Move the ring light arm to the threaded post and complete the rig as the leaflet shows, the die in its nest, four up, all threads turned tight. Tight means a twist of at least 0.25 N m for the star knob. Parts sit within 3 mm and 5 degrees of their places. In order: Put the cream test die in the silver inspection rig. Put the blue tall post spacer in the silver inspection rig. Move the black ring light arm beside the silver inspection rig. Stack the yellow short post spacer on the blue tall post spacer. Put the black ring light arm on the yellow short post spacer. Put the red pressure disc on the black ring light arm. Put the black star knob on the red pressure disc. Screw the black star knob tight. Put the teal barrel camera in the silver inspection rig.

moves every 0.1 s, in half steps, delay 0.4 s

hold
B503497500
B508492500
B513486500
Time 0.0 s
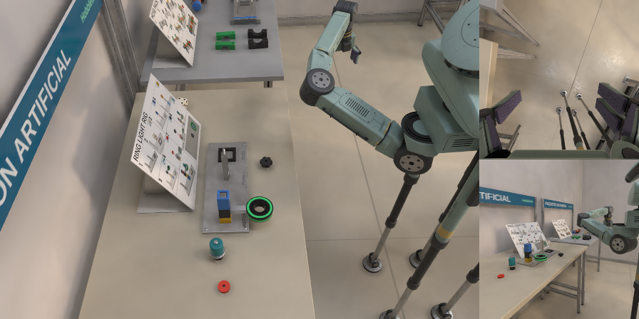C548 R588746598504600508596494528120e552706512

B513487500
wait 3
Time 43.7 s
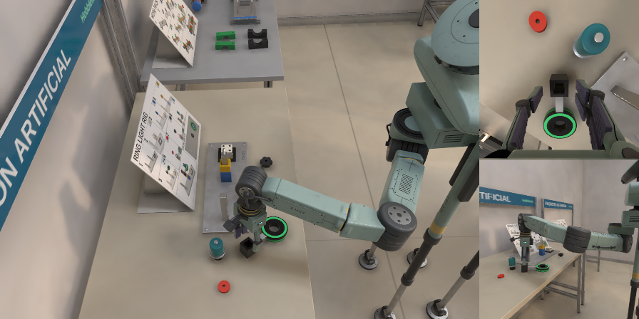C548 R494765409495600495437501577058e583719389

R500516500
hold
hold
R500498500500500500460
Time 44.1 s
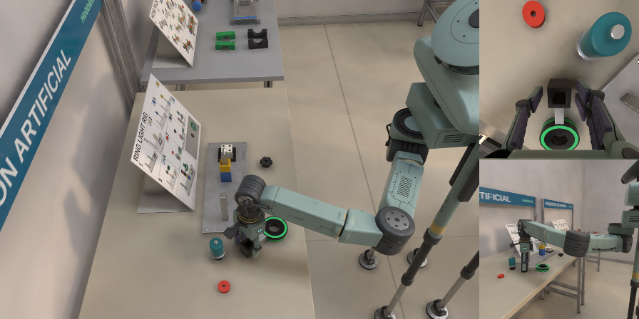C548 R493772409494600495436500577058e583723388

R500498500500500500460
R500500500500500500460
R500500500500500500460
R500500500500500500460
R500500500500500500464
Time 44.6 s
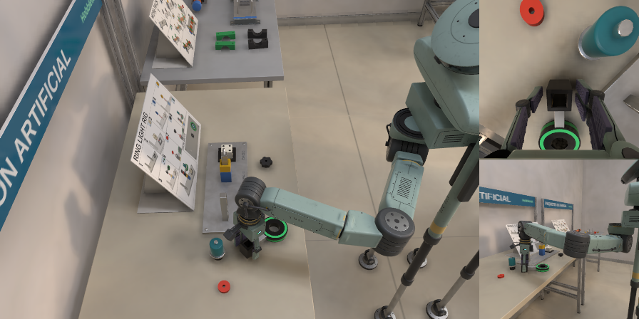C548 R493773409494600495436500577056e583723388

hold
hold
hold
hold
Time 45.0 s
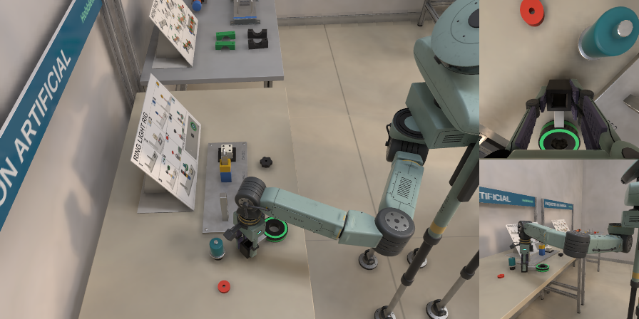C548 R493773409494600495436500577036e583723388

hold
hold
R498474501e495494503
R498444504
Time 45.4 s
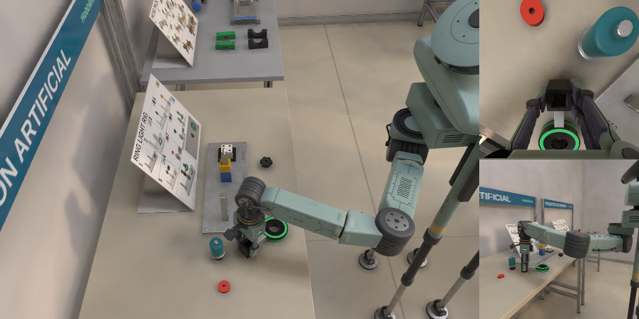C548 R493773409494600495436500577036e583723388

R498416513502496499500
R496402521502492499500
R491402536502488499500e481424527
R486408550502484499500e475420536
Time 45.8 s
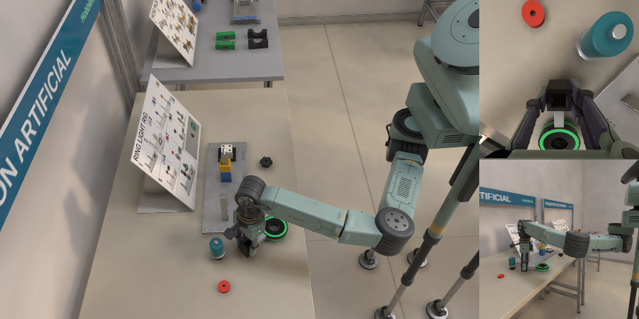C548 R493766409494600495436500577036e583722389

R482418564502478499500
R481430577503474498500
R477442586503470498500
R476454593503468498500
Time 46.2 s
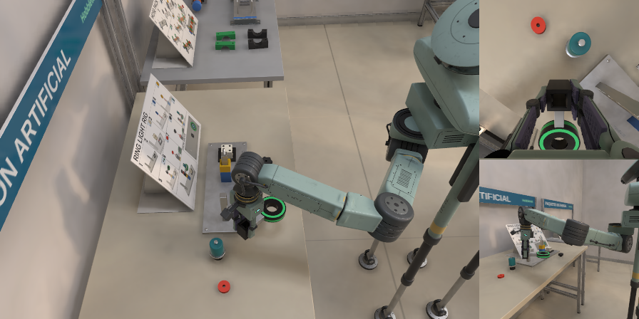C548 R491748416495600495430500571036e579708394

R475466599503466498500
R473474600503466498500e444488550
R474478601503466498500e443494553
R474482601503466498500e448492557
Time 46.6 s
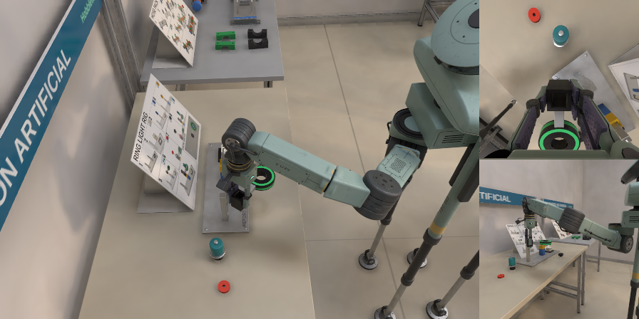C548 R487735436497600496415499553036e570699403

R473484602504464500500
R474484601504464500500
R475488599504466500500
R478492588503470498500
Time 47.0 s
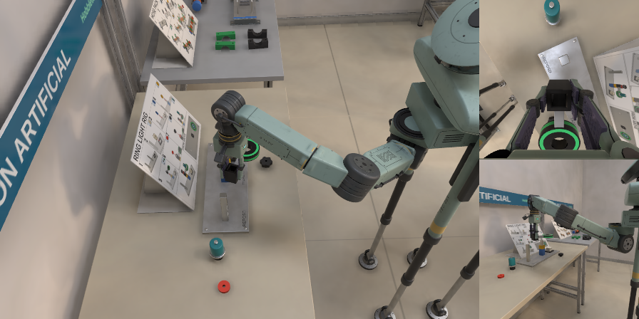C548 R481731457499600498405500530036e559697415

R483500566503476498500
R488504547503482501500
R494504522501490502500
R498500508
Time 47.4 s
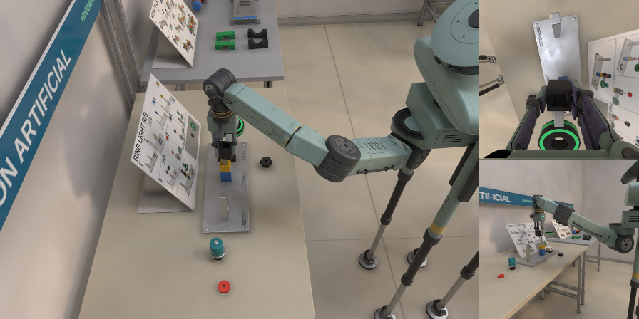C548 R477729474500600499400501509036e550694428

hold
hold
hold
R500500500503500501500
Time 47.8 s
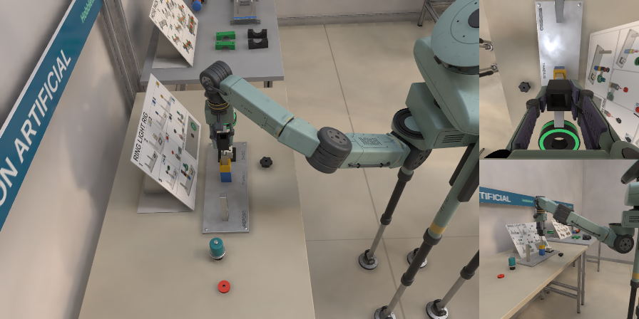C548 R476730480500600500400500500036e548694433

hold
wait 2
R500514500
R499528498
R499534498499500498500
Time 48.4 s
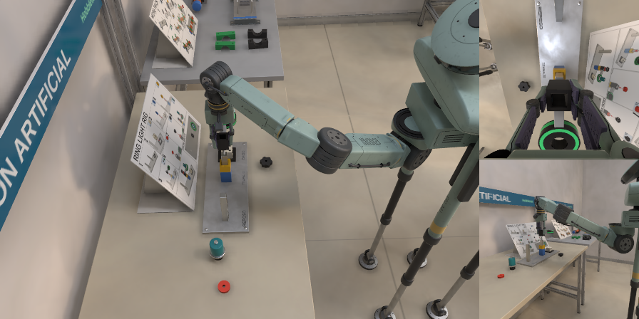C548 R476730480500600501400500500036e548694432

R499528498
R500522500
R500518500
R500516500
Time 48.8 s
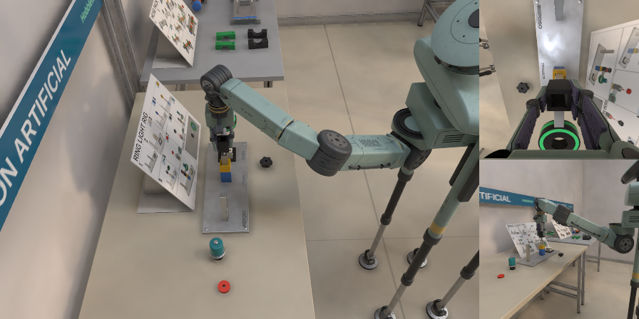C548 R475734480500600500400500500036e548696431

R500518500
R500524500
R500532500
R500534500
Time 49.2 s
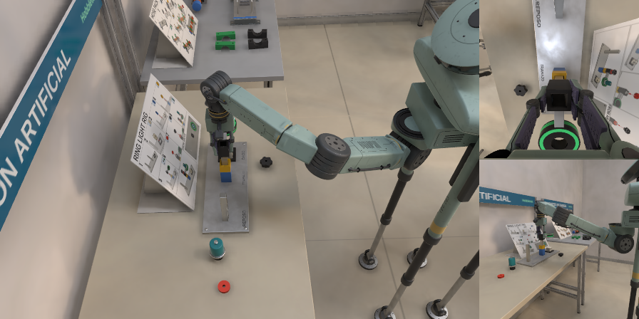C548 R475739480501600500400501500036e547698430

R500530500
R500526500501498502500
R500522500500498500522
R500514500500498500500
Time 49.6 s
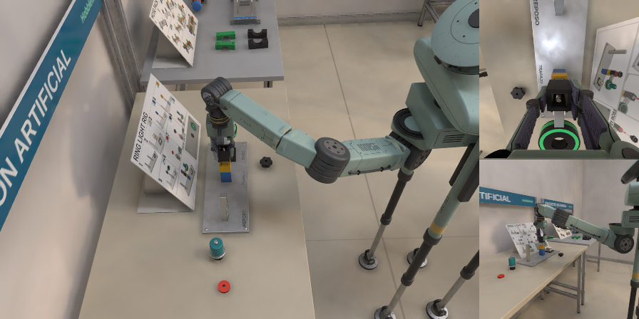C548 R475745480501600500400501501036e547700428

hold
hold
hold
hold
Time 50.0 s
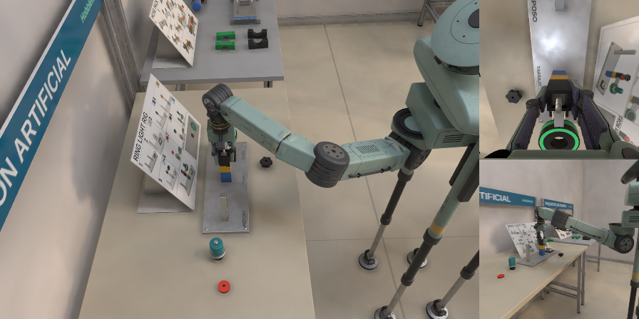C548 R475749480500600500400500499044e547702427

hold
hold
R500488472500492500500
R500476442500484500500
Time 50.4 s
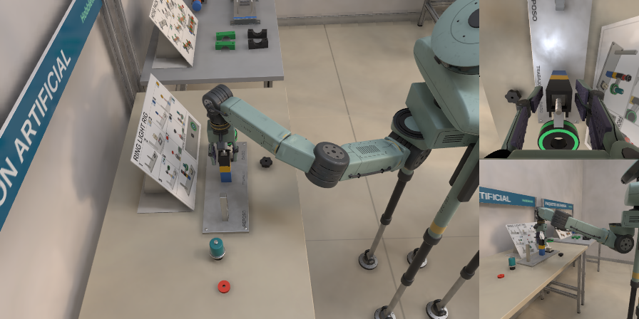C548 R475749480500600500400500499058e547702427

R502472410500478500500
R502474394500476500500
R501478385500474500500e534498456
R501480385500474500500
R500482383500474500500
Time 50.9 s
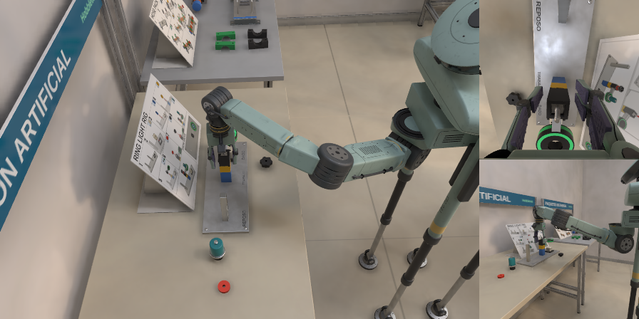C548 R475746470500600500401500490058e551700422

R501482385500476500500
R502482382500474500500
R500484383498474501500
R500488386497474499500
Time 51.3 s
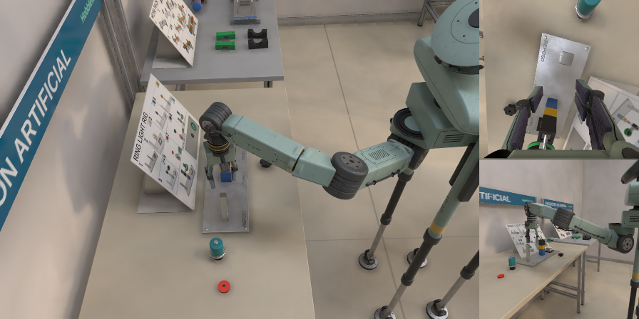C548 R475741446500600501404500472058e558700414

R500494383497472499500
R502504382500470500500
R502516382500468500500
R501534388498466501500
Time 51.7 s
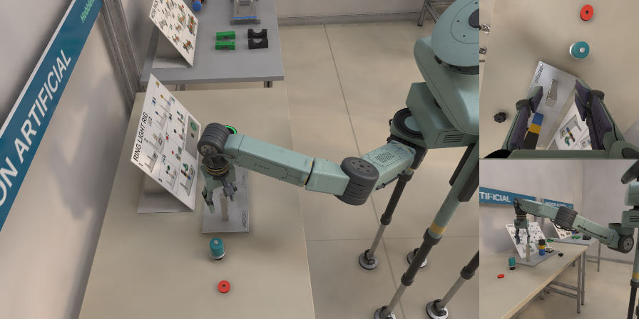C548 R475738419500600501412500452058e562699410

R499550396498464501500
R500572409498462501500
R501586427498464501500
R500602446497466499500
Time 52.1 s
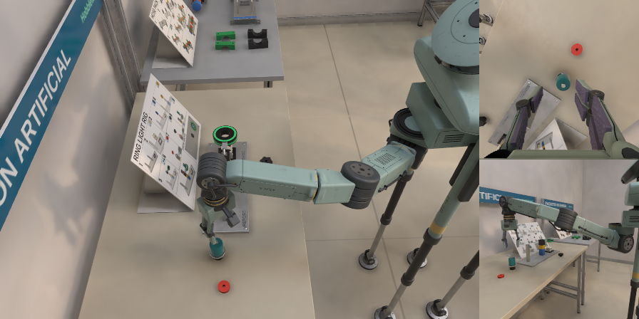C548 R475742395500600501426500433058e562702408

R499600468498470501500
R498586485498478501500
R499560494500486500500
R499530498500492500500
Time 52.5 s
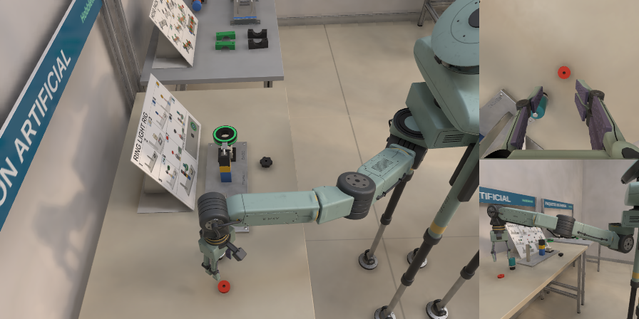C548 R475757382500600501442500418058e561711405

R500512500
hold
R501500502
hold
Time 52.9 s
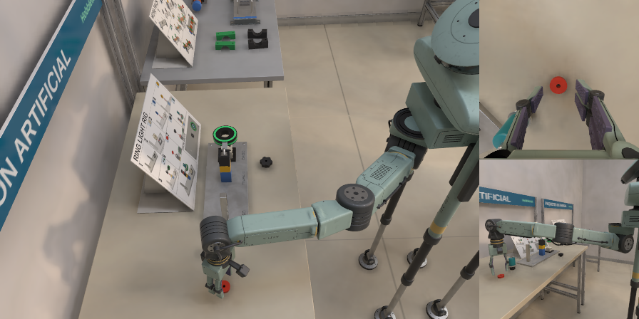C548 R475771380500600500453500412058e562717403

hold
hold
R500510500
R500520500
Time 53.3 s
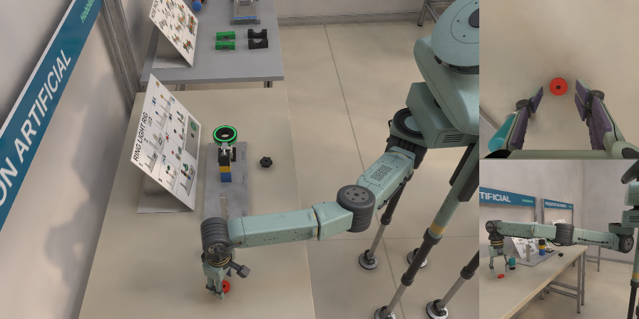C548 R475771380500600500453500412058e563717402

R500526500
R498520501
R500512500
hold
hold
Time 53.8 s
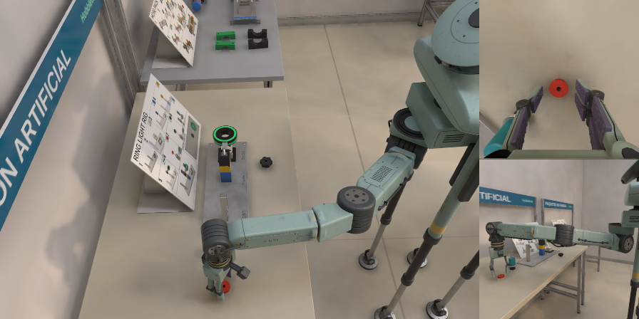C548 R475774380500600500453500412058e563718402

R500500500500500500460
R500500500500500500460
R500500500500500500460
R500500500500500500460
R500500500500500500460
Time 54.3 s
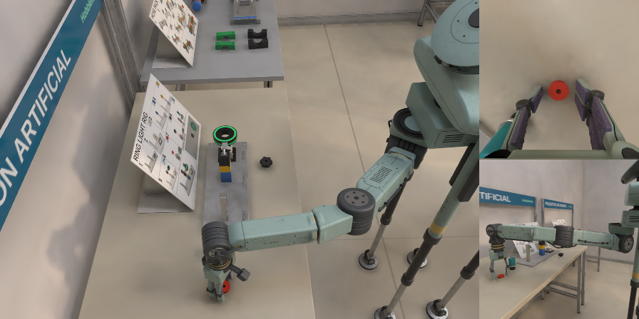C548 R475776380500600500453500412058e563719401

R500500500500500500464
hold
hold
hold
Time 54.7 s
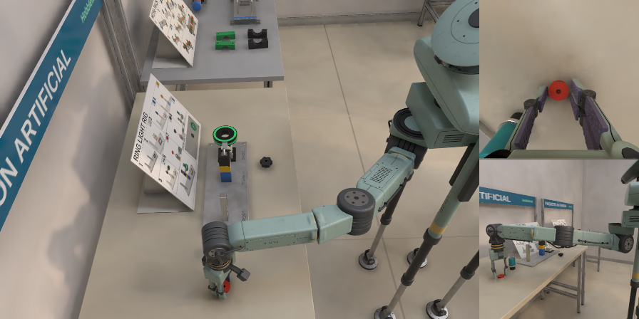C548 R475776380500600500453500412035e563719401

hold
hold
hold
R500470504
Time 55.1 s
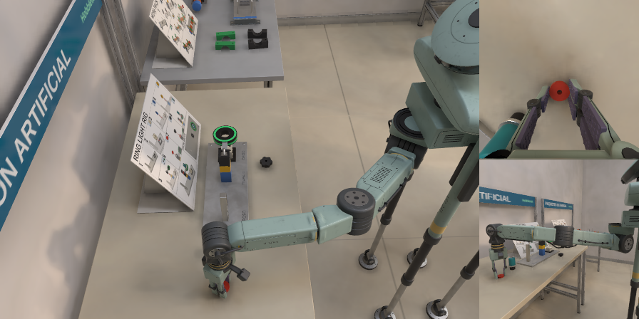C548 R475776380500600500453500412033e563719401

R499440510500502500500
R500412528500508500500
R501406548500512500500
R499412568500516500500
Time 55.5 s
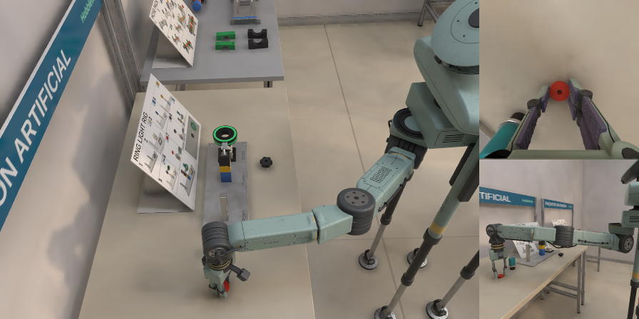C548 R475776380500600500453500412033e563718402

R499420584500520500500
R499434596500524500500
R498444599502526499500
R499452608502528499500
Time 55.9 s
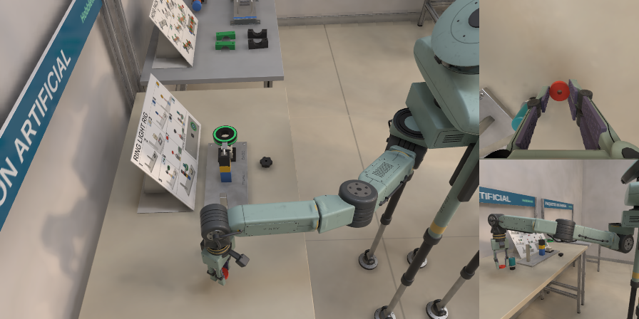C548 R475758387499600500448499415033e564709404

R499458608502528499500
R499464608502528499500e486486520
R498466613502528499500
R499472612500528500500
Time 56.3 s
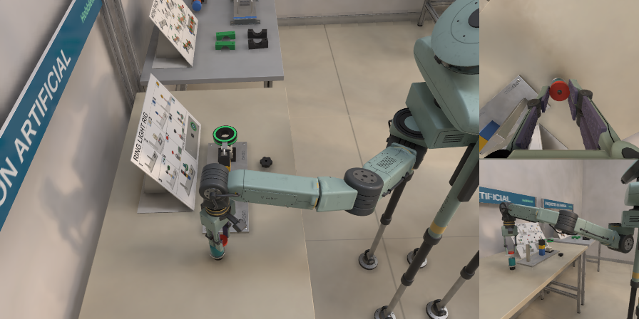C548 R475744410499600500432499427033e564701407

R499474612500530500500
R499474612502530499500
R499476615502530499500
R498478613500530500500
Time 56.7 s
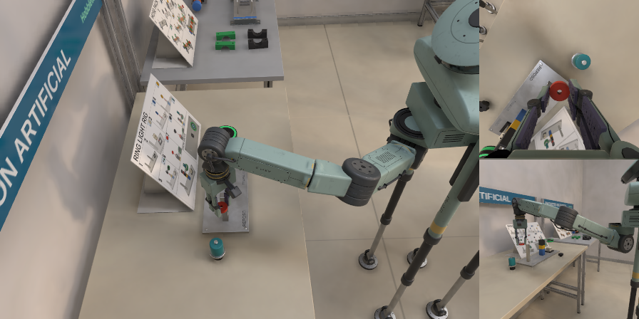C548 R475737430500600500420500440033e561698412

R498482613500530500500
R498486613503530501500
R500494605503530501500
R500508579500526500500
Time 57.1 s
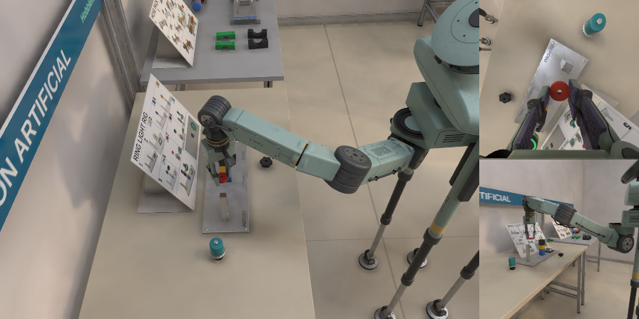C548 R475732453500600500409500458033e555695420

R499518549500518500500
R498516524
R500506507501504502500
hold
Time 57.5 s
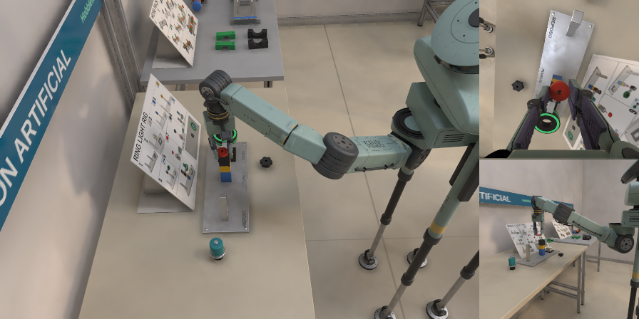C548 R475730476500600501402500479033e549694430

R500500500500500500500
R500500500
hold
hold
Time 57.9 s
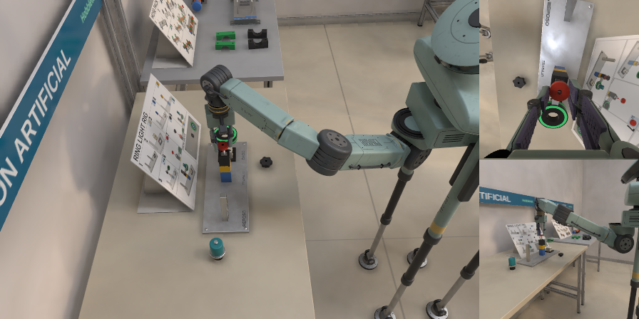C548 R475733480499600500401499485033e548695431

hold
hold
R502504499
R502508499
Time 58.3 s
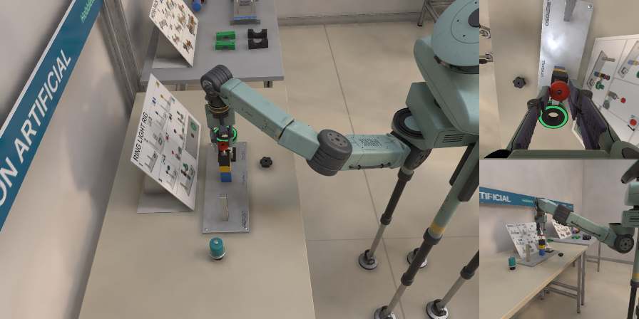C548 R475733480499600501401500485033e548695431

R501510497
R499510498
R500508500
R501508502
R500514500
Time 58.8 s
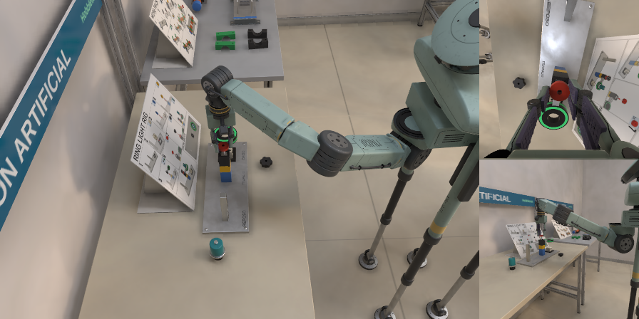C548 R476734480499600500401500485033e548695430

R500520500
R500522500
R500520500499500498519
R500514500
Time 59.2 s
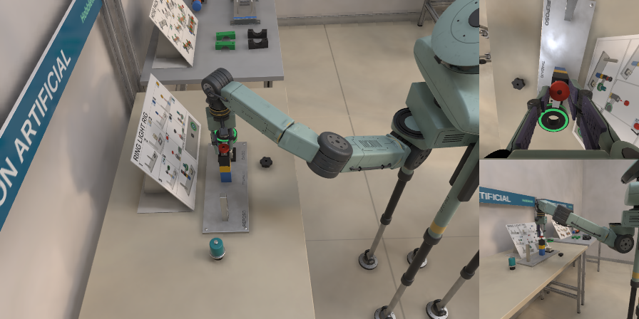C548 R476736480499600500401500485033e548696430

R500506500
hold
hold
hold
